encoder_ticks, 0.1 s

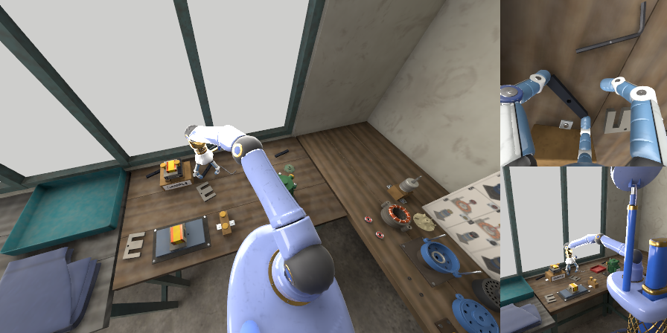R joints -16 73 38 51 -41 74 -132, 578 299 18, -7 -10 -99, -100 1 7, 89, tips 0 -63 146, 32 19 145, -48 32 146. Torso joints 537. Base. Camera 15 143 754, 61 -7 -79, -11 -99 0
1868,2875,2486,2631,1580,2886,551,89,0,-63,146,32,19,145,-48,32,146,537,0,0,2048

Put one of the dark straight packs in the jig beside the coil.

1870,2855,2490,2631,1587,2906,547,74,0,-50,146,31,18,145,-37,16,146,537,0,0,2048
